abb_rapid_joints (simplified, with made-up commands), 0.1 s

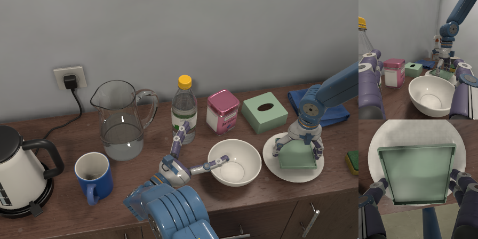R joints 134 31 107 -45 -30 146, 487 -358 47, -1 1 -100, -62 -78 0, 109, tips 0 -63 146, 12 63 147, -12 63 147. L joints 97 -10 64 109 -94 -59, 621 -85 182, 8 -97 21, -100 -8 0, 126, tips 0 75 145, 12 -74 147, -12 -74 147. Torso joints 783. Camera 150 376 1074, 50 -40 -77, -62 -78 0
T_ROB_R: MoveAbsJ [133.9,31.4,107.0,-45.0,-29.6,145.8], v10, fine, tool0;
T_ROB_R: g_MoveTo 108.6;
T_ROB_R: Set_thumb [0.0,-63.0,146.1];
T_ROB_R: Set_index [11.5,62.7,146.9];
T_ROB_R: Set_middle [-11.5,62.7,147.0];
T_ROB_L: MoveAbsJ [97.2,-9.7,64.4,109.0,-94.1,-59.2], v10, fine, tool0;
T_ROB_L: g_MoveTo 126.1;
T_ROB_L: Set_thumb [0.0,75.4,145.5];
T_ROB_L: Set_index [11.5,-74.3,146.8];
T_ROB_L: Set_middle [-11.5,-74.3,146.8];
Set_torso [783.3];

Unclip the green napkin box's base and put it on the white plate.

T_ROB_R: MoveAbsJ [131.0,30.8,106.0,-44.8,-27.2,145.7], v150, fine, tool0;
T_ROB_R: g_MoveTo 93.4;
T_ROB_R: Set_thumb [0.0,-45.9,148.0];
T_ROB_R: Set_index [11.5,48.4,148.9];
T_ROB_R: Set_middle [-11.5,48.3,149.0];
T_ROB_L: MoveAbsJ [97.2,-9.7,64.5,109.0,-94.2,-59.2], v10, fine, tool0;
T_ROB_L: Set_thumb [0.0,75.3,145.5];
T_ROB_L: Set_index [11.5,-74.9,146.1];
T_ROB_L: Set_middle [-11.5,-74.8,146.1];
